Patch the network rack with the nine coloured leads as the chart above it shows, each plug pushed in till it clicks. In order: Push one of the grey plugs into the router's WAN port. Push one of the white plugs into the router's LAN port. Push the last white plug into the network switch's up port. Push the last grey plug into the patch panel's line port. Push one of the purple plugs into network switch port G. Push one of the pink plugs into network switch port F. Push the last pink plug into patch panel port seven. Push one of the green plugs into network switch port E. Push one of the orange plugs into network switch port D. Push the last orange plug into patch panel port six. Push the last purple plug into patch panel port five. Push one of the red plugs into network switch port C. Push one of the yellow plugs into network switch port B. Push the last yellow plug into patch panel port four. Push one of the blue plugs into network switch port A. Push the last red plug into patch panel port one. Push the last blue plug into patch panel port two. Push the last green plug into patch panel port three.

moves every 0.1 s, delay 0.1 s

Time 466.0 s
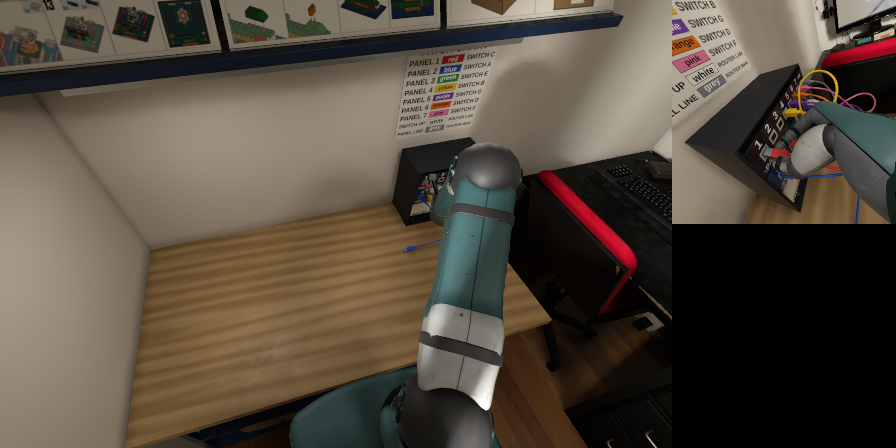C549 R577677444463548579592513536002t509533623i517556625m507545563e556580342 E485549

R496498502t506513497
R497498502
R498498503
hold
hold
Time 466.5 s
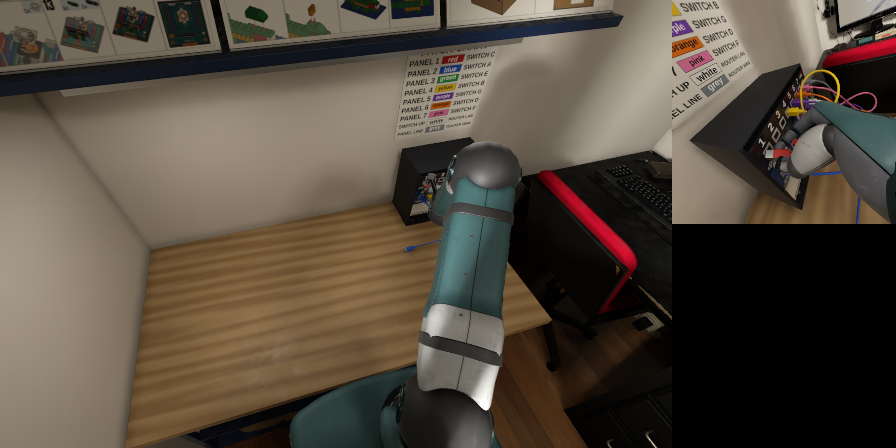C549 R576677445462548579592513536002t508534624i517556625m507545563e555579342 E485549

R499499502
hold
hold
hold
hold
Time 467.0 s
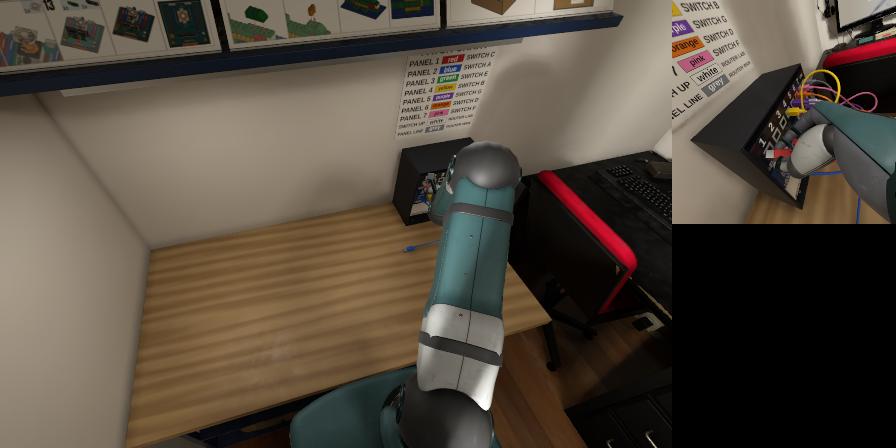C549 R576677445462548579592514536002t508534624i517556625m507545563e555579342 E485549

R500500499
R501500497
R504500497
R506501497t505509498i501491497m500500499
R505501498500501500500t504505499i500495499
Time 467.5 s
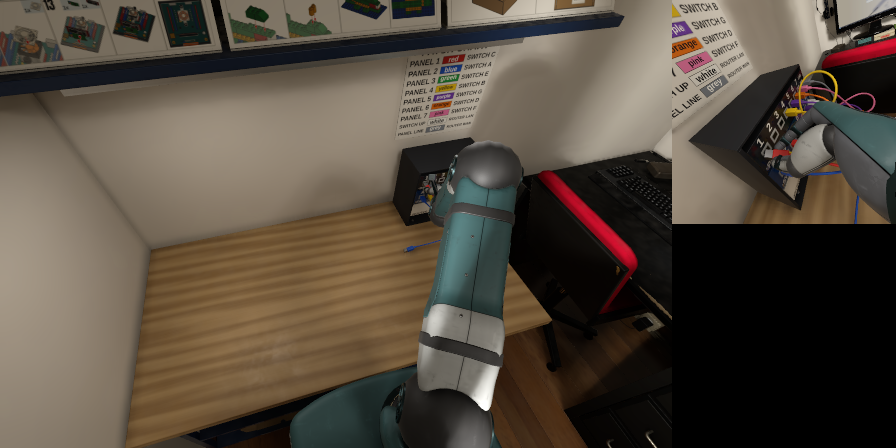C549 R577677443463548579593513536001t511534624i517555625m507545563e555578342 E485549

R503501499m500500501
hold
Rt501505499i501494498m500500502
hold
hold
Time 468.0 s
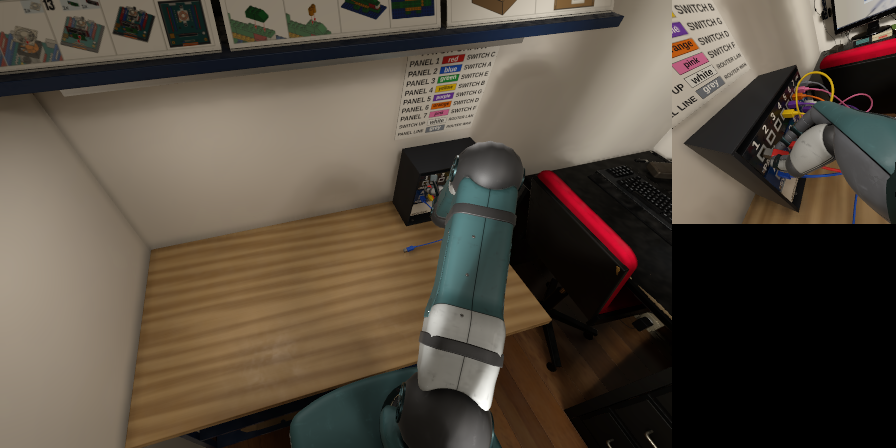C549 R578677443463548580593513535002t513533624i516556626m507545564e556579342 E485549

hold
R500499500498498497500
R500498501496497495500
R500497501496496494500
R500496501495496494500
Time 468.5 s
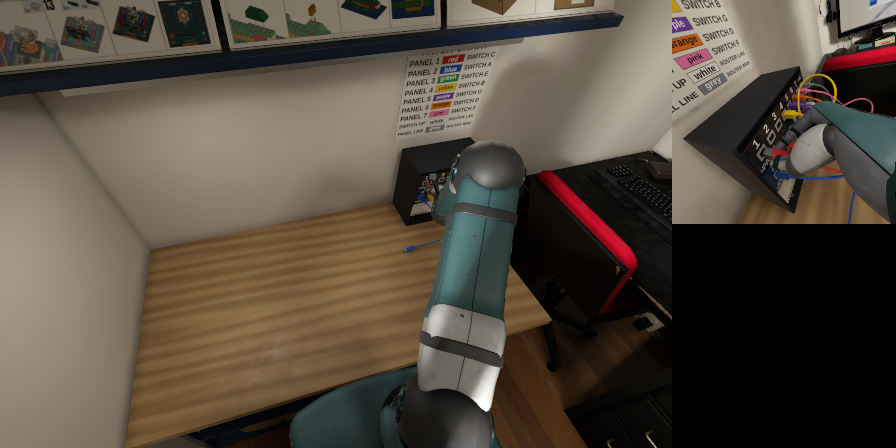C549 R578677443463553577592510537003t513532625i516556626m507545565e556578342 E485549

R500497501495496494500
R500498501495496494500
R500499502
R500500503499499499500
R500502502
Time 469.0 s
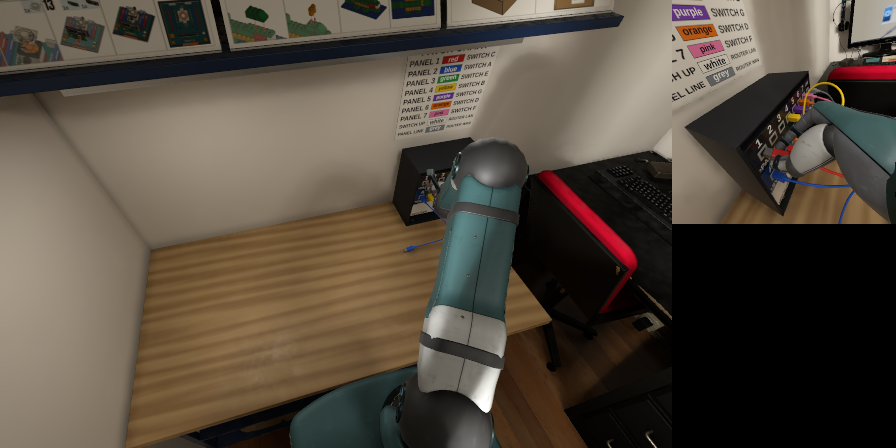C549 R578676444464561570590505542003t513532625i516556626m507545565e556576341 E485549

R501502502
R501502502
R501502502
R501502502
R501501502
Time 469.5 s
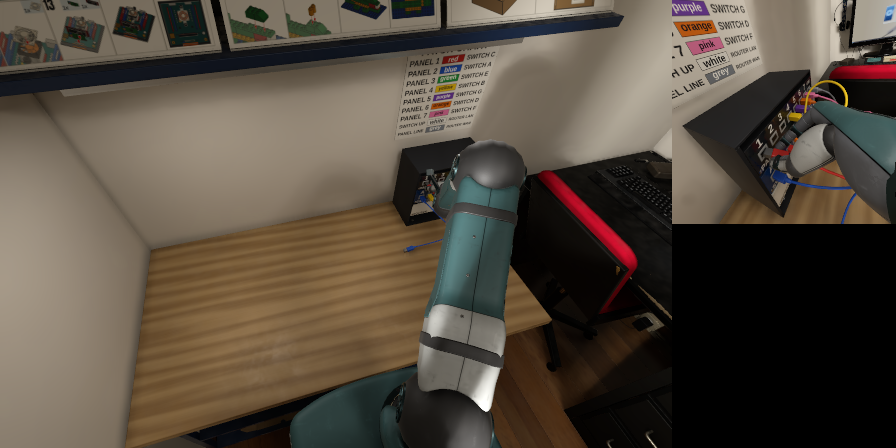C549 R578677445464561570590505543003t513532625i516556626m507545565e556578341 E485549

R500500502
R500500502
hold
hold
Rt501509497i501492497
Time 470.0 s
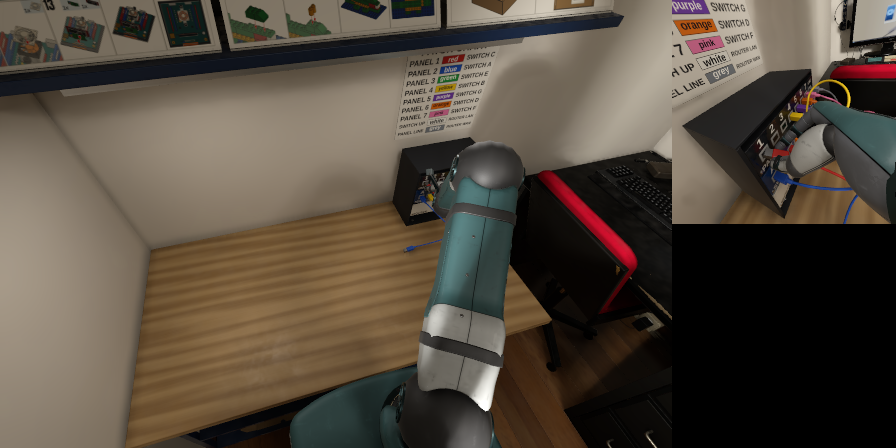C549 R578678446464561570590505543003t512532625i516556626m507545565e556578342 E485549

hold
Rm500500499
Rt502507498i501494498
Rm499500500
hold
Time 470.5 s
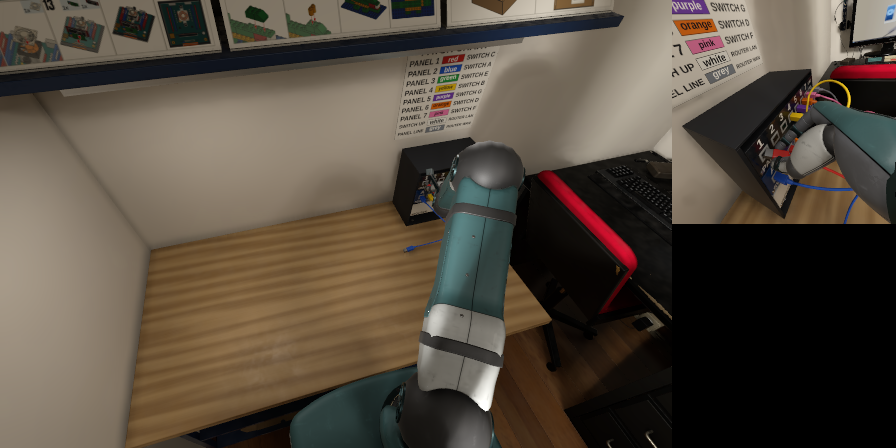C549 R578678446464561570590505543003t511532624i516556626m507545564e556578342 E485549

R500499500
R500498501
R499497501
R499497502
R498497502t503509498i501492497
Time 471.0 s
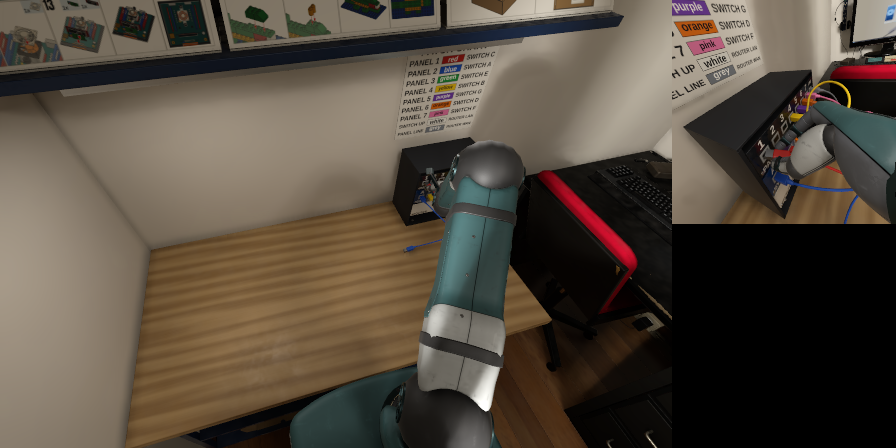C549 R578677446464561570590505543003t510532624i516556626m506545564e556578342 E485549

R497497502t503510498i501491497
R497497502500499500500t504511497i501490496m500500499
R496498502t504512497i502488496
R496500501t505513497i503486495
R496500501m500500499
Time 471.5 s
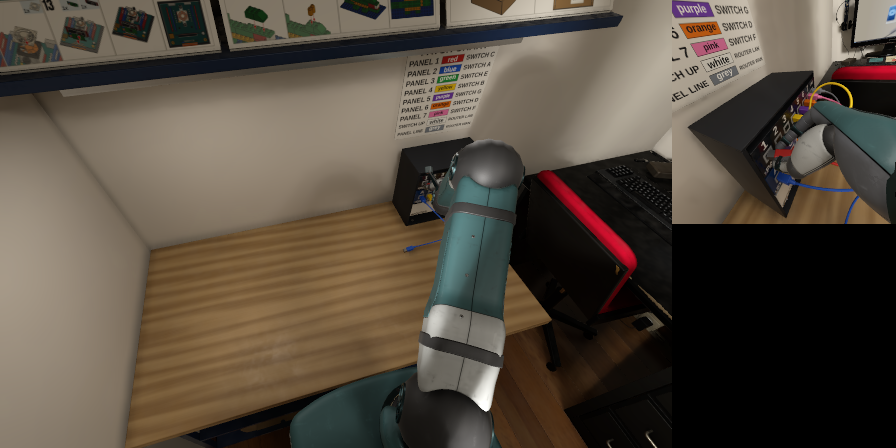C549 R577676446463561570590505543002t509534623i516557626m506545564e555577342 E485549

R496500502
hold
Rt504510497
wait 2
R498501501
R499501500
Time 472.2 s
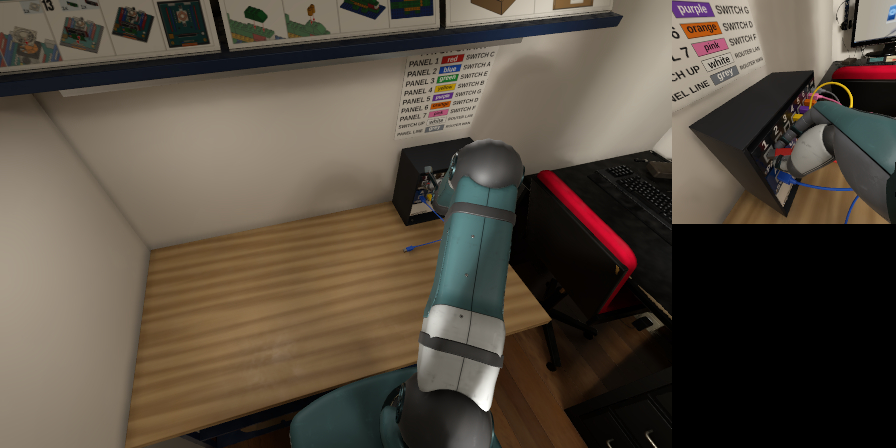C549 R577676446463561570590505544001t509535623i518557626m506545563e555577342 E485549

R499502500505501501500
R499503499510503502500
R498503499513504504500
R498503499515504505500
R498503499516503505500
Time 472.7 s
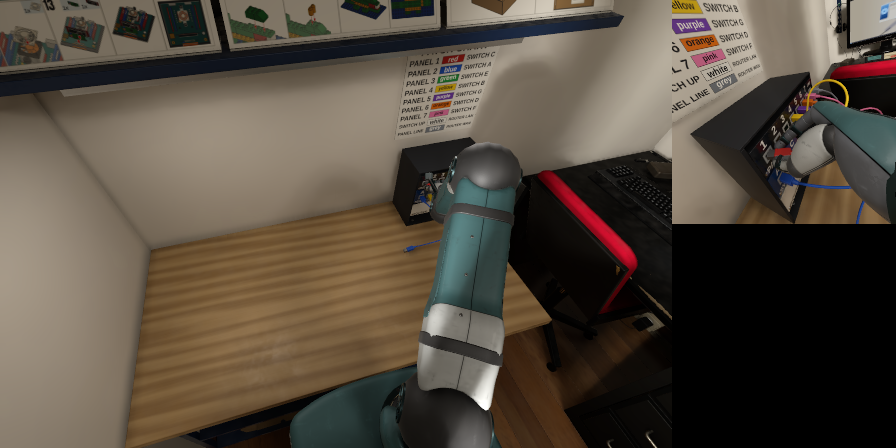C549 R577677446464551578591503541001t510535623i518557626m506545563e555580343 E485549

R498504499517503505500
R498503500514502504500t505510498i501484494
R498502501510501503500
R497501501507500502500
R497501502503500501500
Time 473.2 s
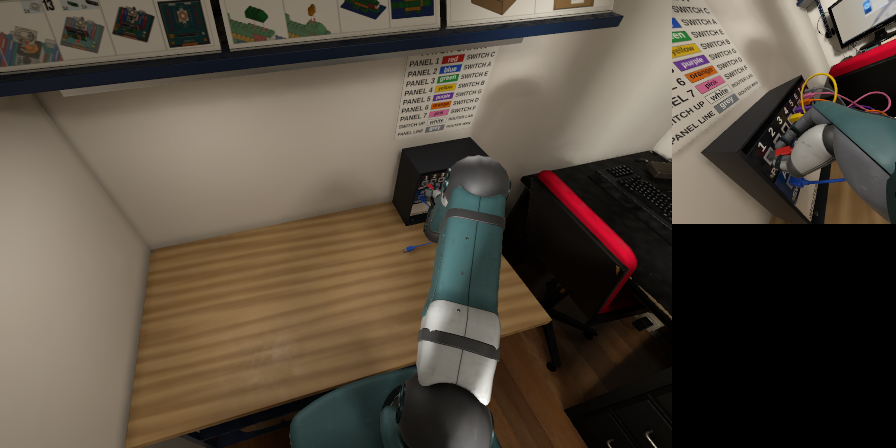C549 R577677446465527590593500536001t510535624i517558626m506545563e556589346 E485549

R497501502
R496500502
hold
hold
hold
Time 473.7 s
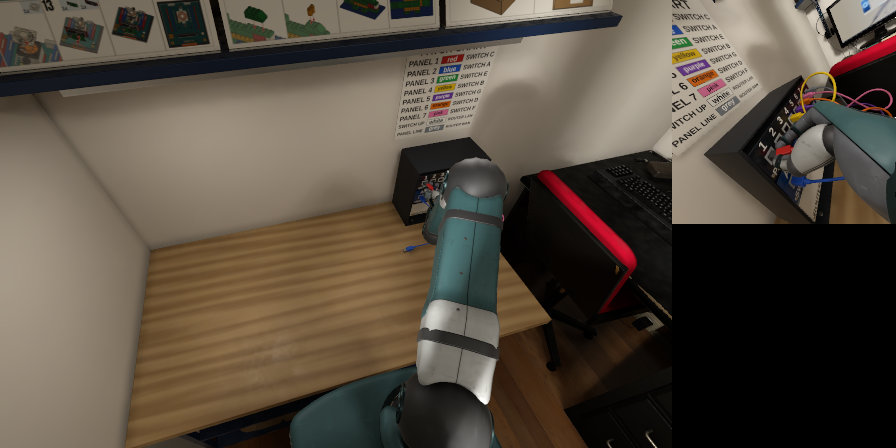C549 R576677446465525590593500536001t510536624i516558626m506545563e556590347 E485549

R499501502501500502500
R500501501502501505500
R501501500503502507500
R502500500503502507500
R501500500503501506500
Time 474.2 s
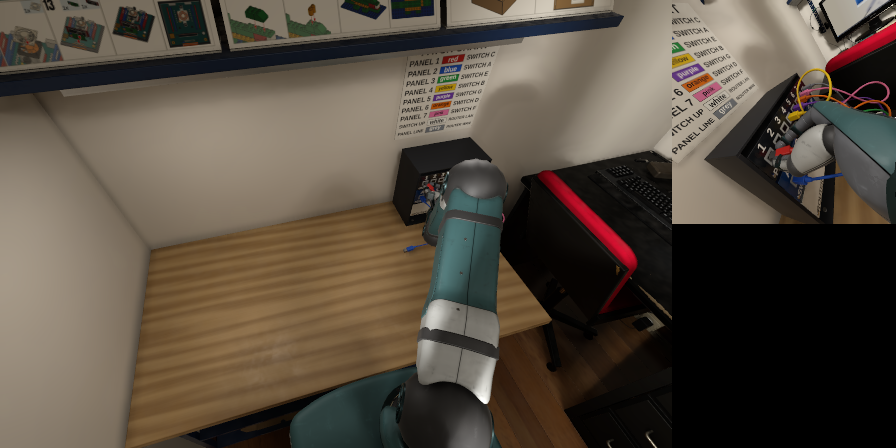C549 R577677446465519592594506535001t510535624i517558626m506545563e556591347 E485549

R501500501503501505500
R501499502502501504500t507513496i502484494
R500499502
hold
R499499503
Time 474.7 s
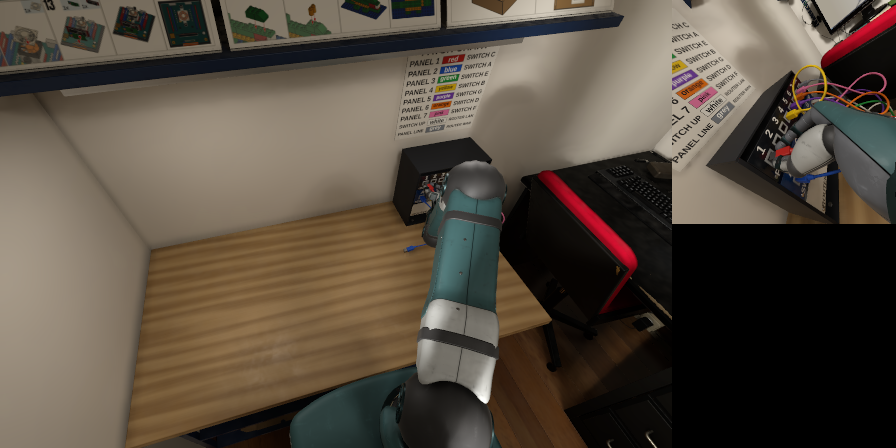C549 R577677446465514593593512534001t509534624i516557626m506545563e557592347 E485549

hold
R499499503
hold
hold
hold
R499499502500500500500
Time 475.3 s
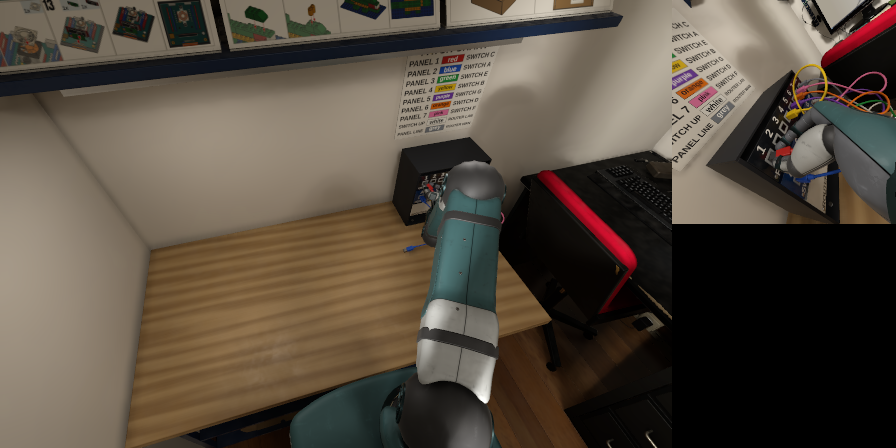C549 R577677446465514592593512534001t509534624i516557626m506545563e556592348 E485549

R498499501
R497499500
R496499500
R495499500501499500500
R494499500
